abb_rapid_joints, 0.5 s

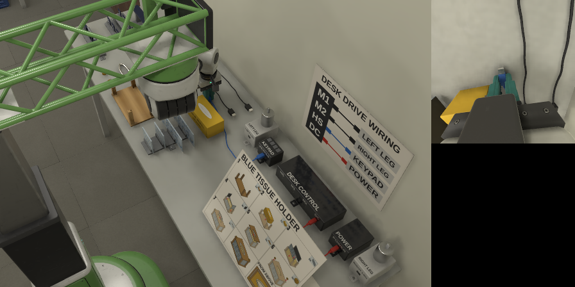R joints -81 50 73 43 -51 -72 -53, 679 433 20, 0 0 -100, 100 -1 0, 14. Torso joints 601. Base. Camera 39 -708 1370, 31 53 -79, 86 -51 0
MoveAbsJ [-80.6,49.9,73.3,43.4,-50.8,-71.6,-52.9], vmax, fine, tool0;
g_MoveTo 13.8;
Set_torso [600.9];
Set_base [0.0,0.0,0.0];

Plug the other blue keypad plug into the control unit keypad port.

MoveAbsJ [-89.3,49.9,81.2,66.0,-50.1,-81.3,-56.5], vmax, fine, tool0;
g_MoveTo 0.0;
